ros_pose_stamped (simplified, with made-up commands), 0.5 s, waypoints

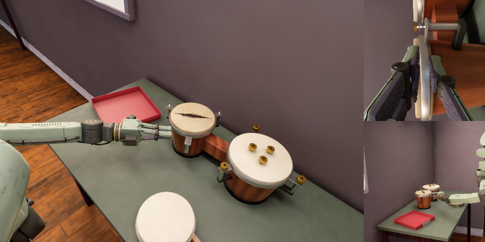R 637 -224 152, 20 -98 -8, -2 7 -100, 13. Base. Camera 122 -303 697, 74 4 -68, 12 -99 7
pose: {position: {x: 0.6369, y: -0.2239, z: 0.1521}, orientation: {x: -0.075, y: 0.730, z: -0.676, w: 0.066}}
gripper: {position: 0.0126}
base: {forward: 0.0000, left: 0.0000, turn_left: 0.000}

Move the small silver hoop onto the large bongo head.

pose: {position: {x: 0.6220, y: -0.2762, z: 0.1446}, orientation: {x: 0.015, y: 0.706, z: -0.708, w: -0.015}}
base: {forward: -0.0002, left: 0.0001, turn_left: 0.000}
